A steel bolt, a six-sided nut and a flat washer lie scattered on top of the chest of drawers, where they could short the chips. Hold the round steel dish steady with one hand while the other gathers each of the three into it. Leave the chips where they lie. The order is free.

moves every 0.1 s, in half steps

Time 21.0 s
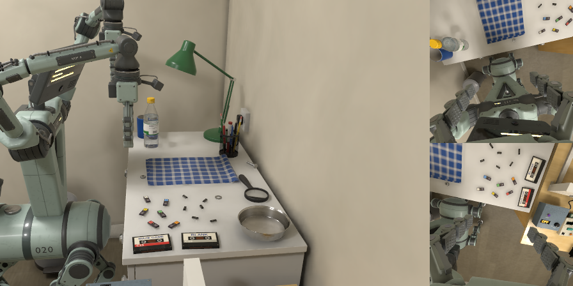C521 R446596498500600500518500402116e368556469 L416575590500600500518500402116e374539659

R500500500500500500460
R508504498502502499460
R522512494503506498460
R544524488504512495500
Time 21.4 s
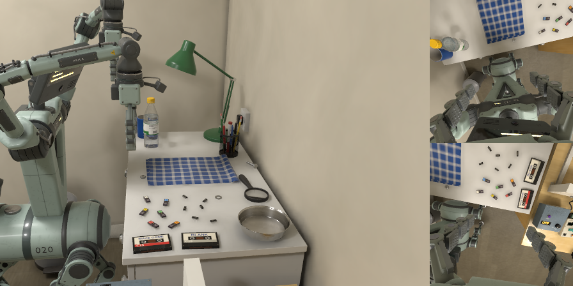C521 R448597497501600501516501401112e370556469 L416575590500600500518500402116e374539659

R566536482507520491460
R580544478508524490460
R587548474510526489460
R591550474509526488460
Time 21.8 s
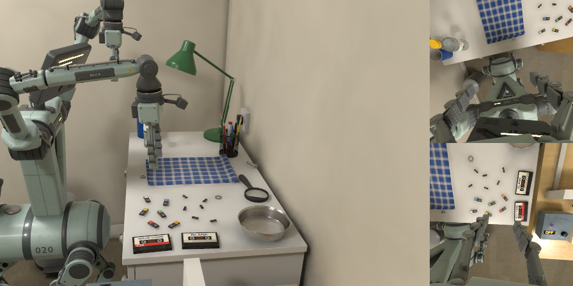C521 R467608492508599507497507400051e378559468 L416575590500600500518500402116e374539659

R593550476509526488469e548512502
R593550476509526488500e550514506
R591550474511528487500e550518506
R591550474511528487500
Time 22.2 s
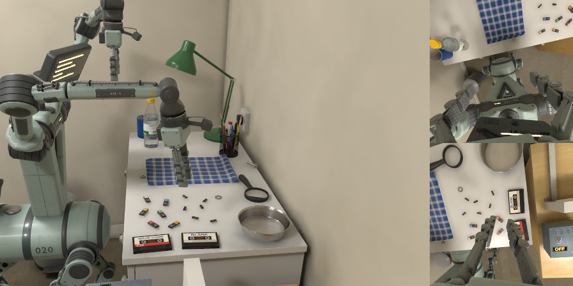C521 R484617487516598511480514403027e390562470 L416575590500600500518500402116e374540659

R593548473509526488500
R594548475509526488500
R594550475511528487500
R593548476510528485500e555542503
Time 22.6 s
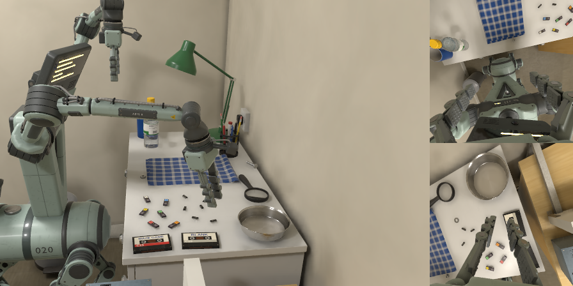C521 R507630480528595514460525412027e403568472 L416575590500600500517500402116e374540659

R590548475509526488500e556546504
R581544476509524488500e554540510
R571536479507520489500e545536513
R553524487504514491500e533532509
